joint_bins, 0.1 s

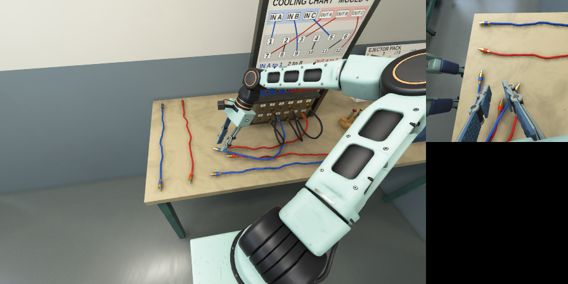R joints 63 58 72 110 -36 60 -86, 446 8 123, -12 38 -92, 95 32 1, 30. Torso joints 408. Base. Head -9 50. Camera -5 123 689, 63 -10 -77, -16 -99 0

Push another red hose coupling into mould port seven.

122 129 131 128 125 134 124 56 126 128 128 128 128 128
